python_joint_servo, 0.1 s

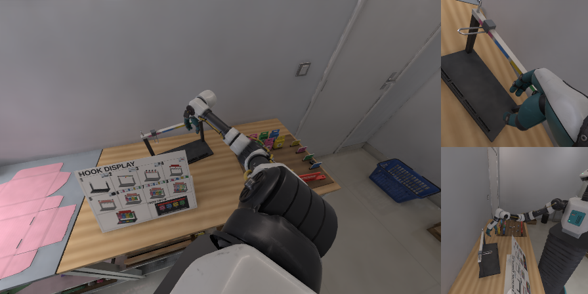R joints 23 46 88 45 -77 3, 513 -505 217, -4 3 -100, 100 -8 -4, 41, tips 15 19 124, 23 75 125, 6 75 126, -10 40 66, -21 39 60. Torso joints 449. Base. Head -56 46. Camera 36 -73 732, 39 -57 -72, -82 -57 0
arm.servo_j([0.409, 0.808, 1.537, 0.783, -1.348, 0.060])
arm.gripper.move(0.041)
arm.move_thumb(0.015, 0.019, 0.124)
arm.move_index(0.023, 0.075, 0.125)
arm.move_middle(0.006, 0.075, 0.126)
arm.move_ring(-0.010, 0.040, 0.066)
arm.move_little(-0.021, 0.039, 0.060)
torso.move(0.449)
base.move(0.000, 0.000, 0.000)
head.move(-0.970, 0.802)

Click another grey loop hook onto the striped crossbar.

arm.servo_j([0.358, 0.865, 1.542, 0.861, -1.309, 0.048])
arm.move_middle(0.006, 0.076, 0.126)
arm.move_ring(-0.010, 0.040, 0.065)
head.move(-0.968, 0.801)
